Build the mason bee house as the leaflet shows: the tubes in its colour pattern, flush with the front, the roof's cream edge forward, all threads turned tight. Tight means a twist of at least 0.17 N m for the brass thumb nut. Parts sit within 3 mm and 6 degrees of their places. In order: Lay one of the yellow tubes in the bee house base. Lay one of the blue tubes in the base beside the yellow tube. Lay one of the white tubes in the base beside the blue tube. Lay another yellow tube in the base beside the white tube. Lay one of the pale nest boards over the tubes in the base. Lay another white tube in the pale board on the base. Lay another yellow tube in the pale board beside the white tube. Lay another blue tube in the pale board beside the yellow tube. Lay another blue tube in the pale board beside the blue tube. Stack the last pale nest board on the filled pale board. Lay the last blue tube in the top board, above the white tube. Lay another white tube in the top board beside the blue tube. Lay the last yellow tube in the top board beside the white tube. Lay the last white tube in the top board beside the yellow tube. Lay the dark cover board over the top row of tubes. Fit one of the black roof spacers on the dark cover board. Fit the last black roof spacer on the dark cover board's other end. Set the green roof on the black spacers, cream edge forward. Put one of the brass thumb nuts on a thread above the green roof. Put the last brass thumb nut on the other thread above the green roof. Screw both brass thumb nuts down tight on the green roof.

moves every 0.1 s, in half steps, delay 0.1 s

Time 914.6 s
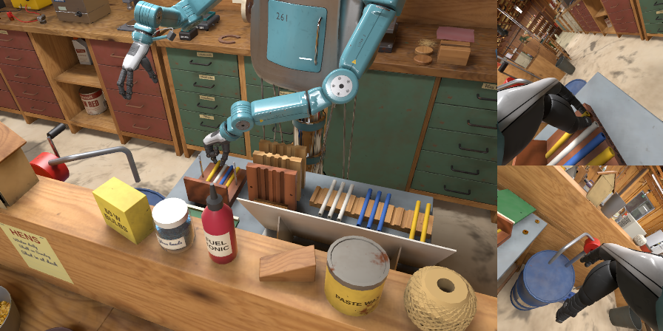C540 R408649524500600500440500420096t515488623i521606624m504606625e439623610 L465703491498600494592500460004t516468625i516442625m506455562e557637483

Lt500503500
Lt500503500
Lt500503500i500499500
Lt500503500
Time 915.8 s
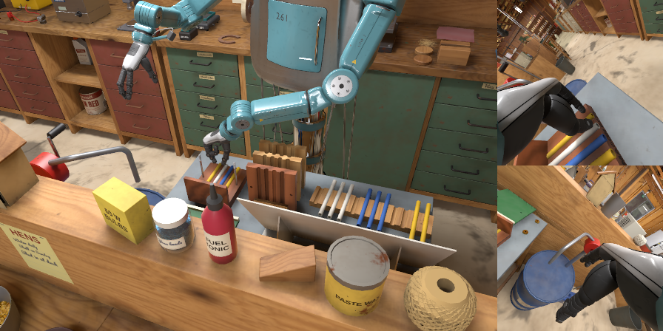C540 R408649524500600500440500420096t515488623i521606624m504606625e439623610 L465701491498600494592500460011t516473625i516440625m506455562e557637482

L500472500t499497500i499498500m500501505
L500478498t499496500i500498500m500501504
Lm500501508
Lm500500504
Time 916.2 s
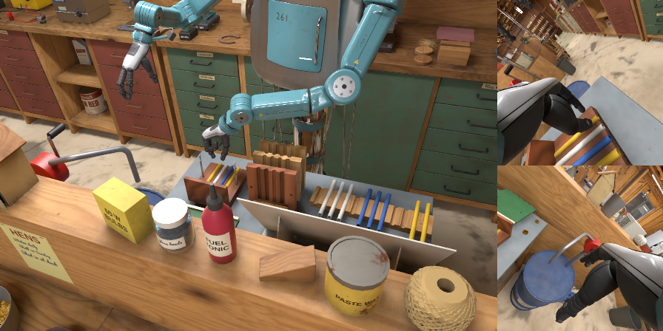C540 R408649524500600500440500420096t515488623i521606624m504606625e439623610 L465697491498600494592500460008t515470625i516438626m506456567e558636481

L500500502m500500503
Lm500500502
Lt504498500i499497501m500500502
L500500500t527486496i499475501m499500517
Lt546468484i501448493m497473548
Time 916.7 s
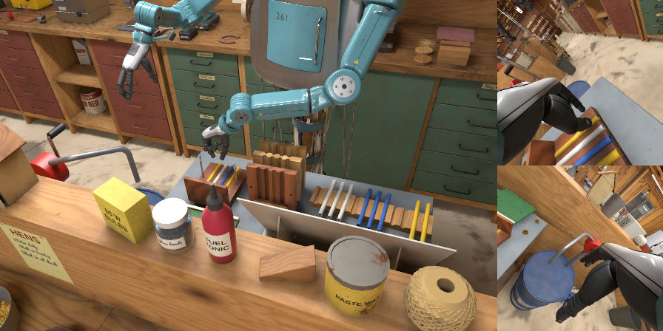C540 R408649524500600500440500420096t515488623i521606624m504606625e439623610 L465697491498600494592500460007t518468625i515436626m506457571e558636481

Lt546452468i506433478m496420549
Lt522444457i510444472m497398520
Lt497453461i509470480m501413484
Lt488473478i506489491
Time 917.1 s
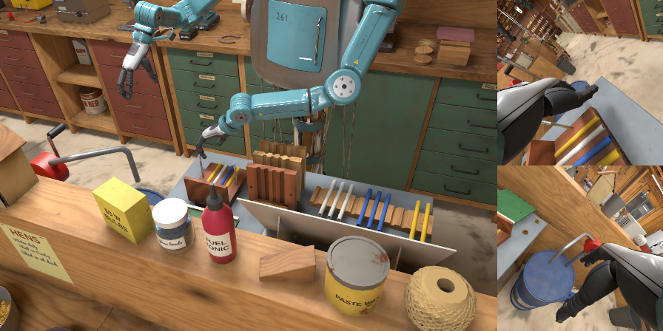C540 R408649524500600500440500420096t515488623i521606624m504606625e439623610 L465697491498600494592500460032t570416589i522365605m502373622e558636481

Lt490489492i503495494
Lt494496499
Rt505503501i500503499
Rt534524501i501513494m500508499
